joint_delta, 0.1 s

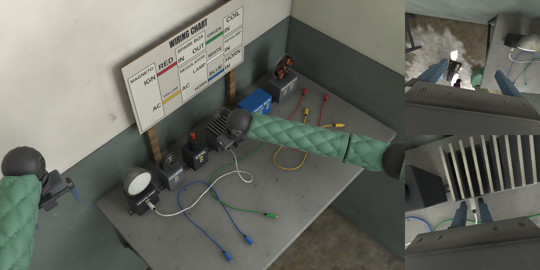R joints 35 27 -45 83 31 -75 30, 882 -187 51, 34 3 -94, 10 -100 1, 26. L joints 63 55 -60 94 75 -98 34, 821 421 352, 0 0 -100, 0 -100 0, 110. Torso joints 915. Base. Camera 165 376 1288, 52 -33 -79, -60 -80 -6

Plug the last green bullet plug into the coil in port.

R498515501536517479486500 B500500500
